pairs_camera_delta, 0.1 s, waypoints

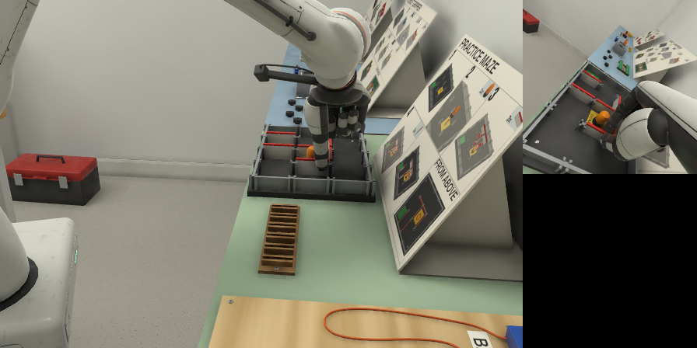R 115 -30 1021, 2 87 49, 18 -48 86, 0, tips 22 57 176, 24 78 178, 9 64 89, -14 61 79, -31 59 72. Camera 442, 1 -91 -41

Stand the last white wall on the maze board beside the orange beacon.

position x=+0 y=+1 z=-2 rotation rx=+0.0 ry=+0.3 rz=-0.8 thumb thumb_x=+0 thumb_y=-3 thumb_z=+0 index index_x=-1 index_y=+2 index_z=+1 middle middle_x=+0 middle_y=+0 middle_z=+0 ring ring_x=+0 ring_y=+0 ring_z=+0 little little_x=+1 little_y=-1 little_z=+1
